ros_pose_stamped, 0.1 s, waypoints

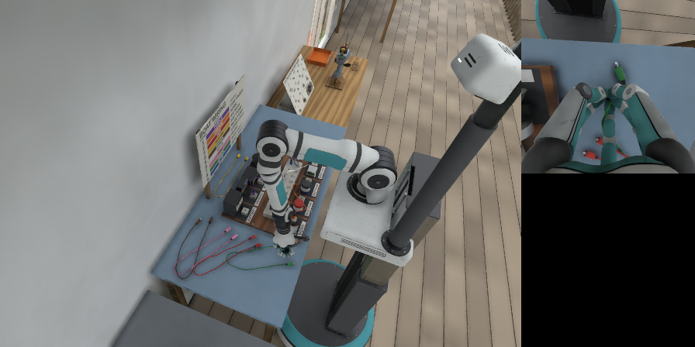R 281 106 847, -21 14 -97, 76 64 -7, 5, tips 0 -10 145, 9 -3 145, 7 7 145, -5 11 146, -12 -6 146. Base. Camera 178 816 2196, 22 -62 -76, -93 -38 4
pose: {position: {x: 0.2808, y: 0.1061, z: 0.8469}, orientation: {x: -0.424, y: -0.897, z: -0.019, w: 0.128}}
gripper: {position: 0.0054}
thumb: {thumb_x: 0.0000, thumb_y: -0.0101, thumb_z: 0.1448}
index: {index_x: 0.0091, index_y: -0.0031, index_z: 0.1447}
middle: {middle_x: 0.0069, middle_y: 0.0067, middle_z: 0.1450}
ring: {ring_x: -0.0049, ring_y: 0.0114, ring_z: 0.1459}
little: {little_x: -0.0118, little_y: -0.0059, little_z: 0.1460}
base: {forward: 0.0000, left: 0.0000, turn_left: 0.000}

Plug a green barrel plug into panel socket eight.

pose: {position: {x: 0.2776, y: 0.1063, z: 0.8463}, orientation: {x: -0.423, y: -0.894, z: -0.021, w: 0.146}}
gripper: {position: 0.0000}
thumb: {thumb_x: 0.0000, thumb_y: -0.0068, thumb_z: 0.1434}
index: {index_x: 0.0042, index_y: -0.0009, index_z: 0.1414}
middle: {middle_x: 0.0019, middle_y: 0.0023, middle_z: 0.1414}
ring: {ring_x: -0.0018, ring_y: 0.0026, ring_z: 0.1410}
little: {little_x: -0.0036, little_y: -0.0011, little_z: 0.1409}
base: {forward: -0.0001, left: 0.0000, turn_left: 0.000}
